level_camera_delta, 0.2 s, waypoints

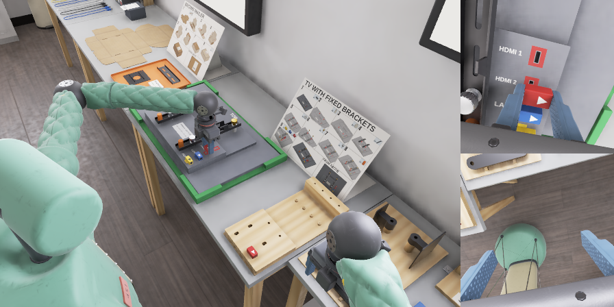R 210 729 335, 0 100 0, 54 0 -84, 110. L -85 934 1001, 0 100 0, 55 0 -84, 33. Camera 1019, 0 69 72, 100 0 0

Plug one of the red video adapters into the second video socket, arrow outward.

R500500500500500500500 L499511500500500500490
